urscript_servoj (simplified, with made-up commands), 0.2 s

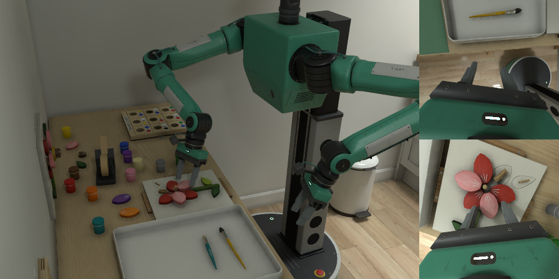R joints 78 6 -106 101 -126 70 79, 495 113 54, 31 14 -94, 42 -91 0, 56. L joints 74 121 -106 133 -102 38 -7, 296 513 123, 39 -14 -91, -34 -94 0, 56. Torso joints 680. Base. Camera 957 1387 936, -35 -81 -47, -92 40 1
right: servoj([1.3559, 0.1104, -1.8536, 1.7562, -2.2005, 1.2303, 1.3785])
right: rq_move(126)
left: servoj([1.2942, 2.1033, -1.8465, 2.3164, -1.7762, 0.6698, -0.1223])
left: rq_move(126)
set_torso([0.680])
set_base([0.000, 0.000, 0.0000])

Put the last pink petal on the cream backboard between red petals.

right: servoj([1.4064, 0.1598, -1.8246, 1.8855, -2.1679, 1.2921, 1.4208])
right: rq_move(103)
left: servoj([1.2942, 2.1050, -1.8446, 2.3180, -1.7753, 0.6713, -0.1226])
set_base([0.000, 0.000, 0.0001])
